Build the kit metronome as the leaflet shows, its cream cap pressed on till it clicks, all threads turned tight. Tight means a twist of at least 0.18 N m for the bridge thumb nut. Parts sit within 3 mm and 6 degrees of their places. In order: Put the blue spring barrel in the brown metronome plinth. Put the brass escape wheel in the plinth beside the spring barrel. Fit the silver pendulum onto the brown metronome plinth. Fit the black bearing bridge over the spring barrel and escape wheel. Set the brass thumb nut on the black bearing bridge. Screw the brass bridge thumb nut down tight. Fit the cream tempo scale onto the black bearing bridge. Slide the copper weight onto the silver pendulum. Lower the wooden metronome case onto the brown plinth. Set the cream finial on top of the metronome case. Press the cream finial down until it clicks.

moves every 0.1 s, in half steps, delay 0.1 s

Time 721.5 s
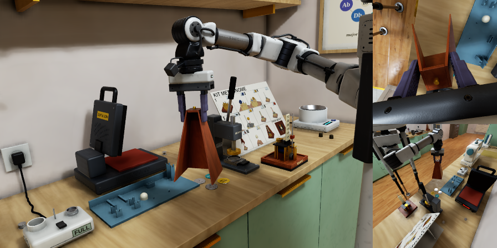C514 R505547447500600497405501532048e579510489

R596466582498464501500e618488516
R595466580498464501500e617486506
R594464581497464500500e613486497
R593462584499462498500e606486489
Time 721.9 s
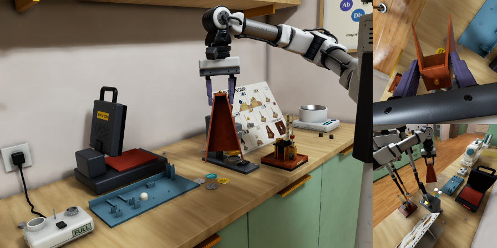C514 R525540464500600495400501506048e605507492

R590460587500462500500e603476479
R587460586498462501500e592482477
R587460586498464501500e584484474
R587460586498464501500e574484471
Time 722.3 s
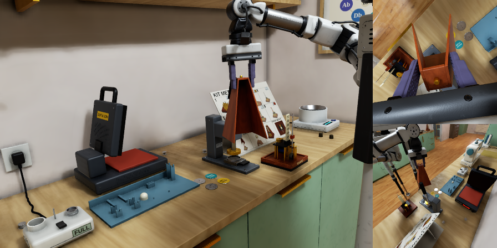C514 R544531482501600494402500478048e626503489

R589460585498466501500e569478465
R592462583498468501500e562474463
R595464580500470500500e556480465
R595466577500472500500e545498477
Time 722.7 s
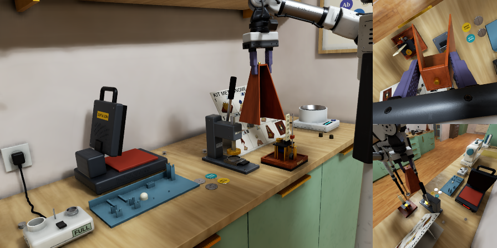C514 R567522502501600493412498452048e645499480

R596472575498472501500e538500477
R592478570498474501500e534486472
R576492557500480500500e528486475
R557510542500486500500e522500485
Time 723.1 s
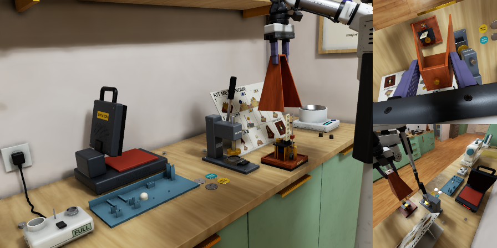C514 R584517515501600492421496439048e651498476

R530540522e520520497
R509562508e520530502
R500574500e518532503
R499574498500498500500
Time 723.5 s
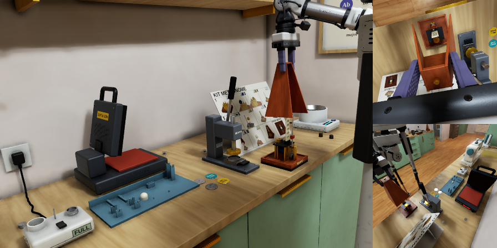C514 R590527519502600492424496435048e656501474

R499574498
R497574500
R500574500
R500574500
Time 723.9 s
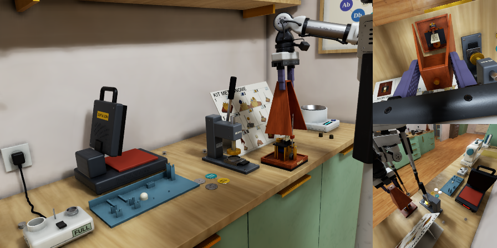C514 R590545519502600492425496434048e660511475

R499572498
R499568498
R500556500
R500540500
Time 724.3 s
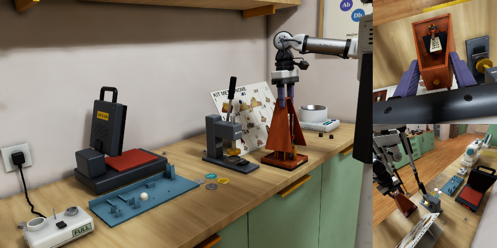C514 R590559519502600492424496435048e662517476

R500520500
hold
hold
hold
R497504503
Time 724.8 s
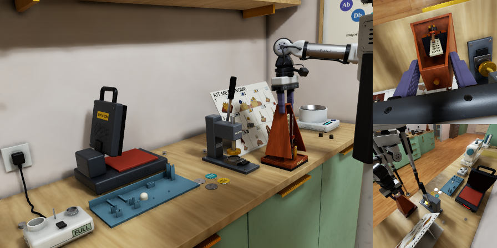C514 R590563519502600492424496435048e663520476

R494510505
R497514505
R498512504
R500508500
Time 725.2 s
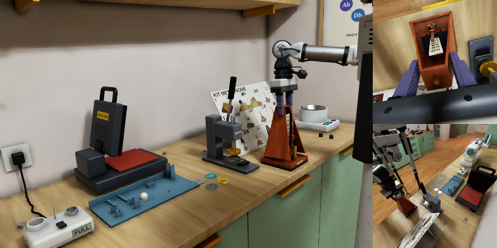C514 R589565520502600492424496435048e662521476

R500504500
R501502502
R503500503
R500500500502500499500
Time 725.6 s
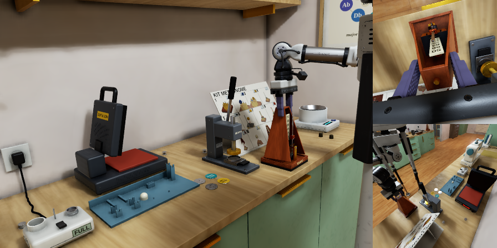C514 R589566520502600492424496435048e662522476

R495502497503500495500
R493502498505500496500
R496502501
R502502499504500502500
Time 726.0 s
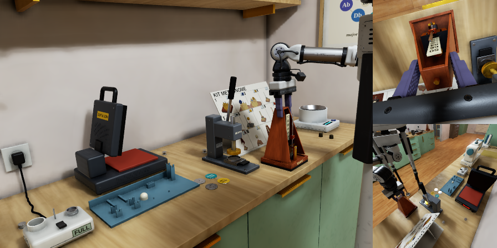C514 R588566520504600494424499435048e661521477

R503504495507500505500
R507504492507500505500
R507504492507500505500
R505506491505500503500
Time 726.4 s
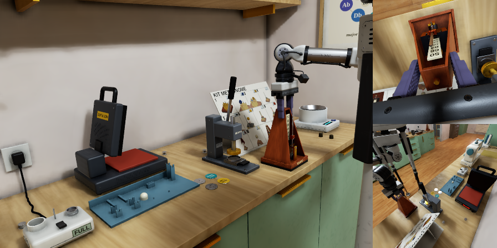C514 R589567519501600498425499434048e664522475

R504506492503500503500
R503502495501500502500
hold
R500500500
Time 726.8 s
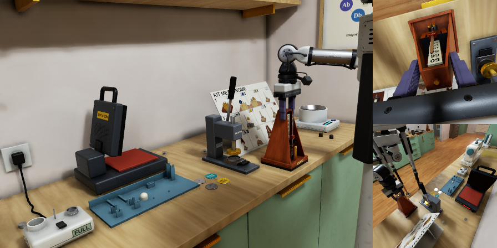C514 R590568517500600500425500434048e667523473

hold
R500500500500500500516
hold
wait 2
R500498500
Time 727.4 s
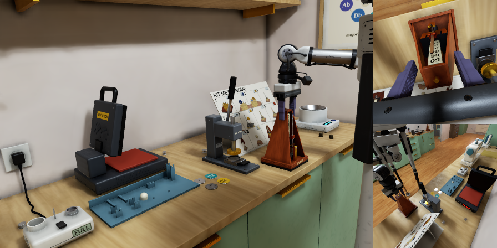C514 R590568517500600500425500434064e667523473

R500486500
R500470500
R500456500
R500452500
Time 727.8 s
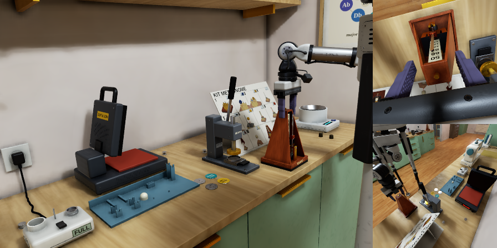C514 R590564517500600500425500434064e666520473

R500458500
R500470500
R500484500
hold
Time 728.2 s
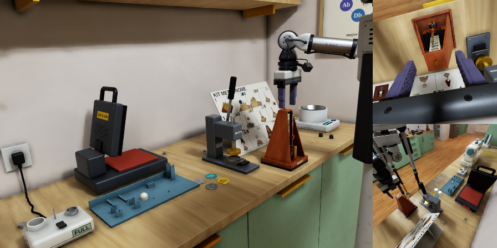C514 R590556517500600500425500434064e666517472

hold
hold
R479494496502496499500
R454486491505492496474
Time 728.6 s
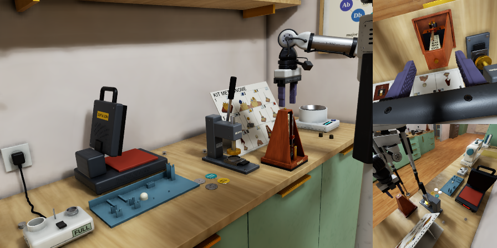C514 R588555517500600500425500433064e664517473

R427482479506488495500
R408486469506484495500
R397500457503482495500e429474539
R393514450502482496500
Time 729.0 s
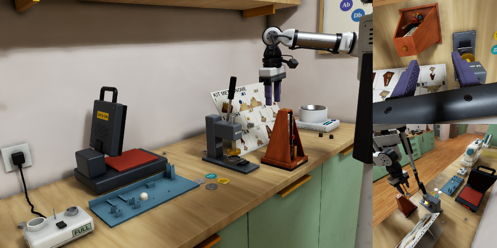C514 R570553511504600504433506426038e652511481

R394524444502484499500
R397532442500484500500
R401540441500482500500
R401544441498482501500
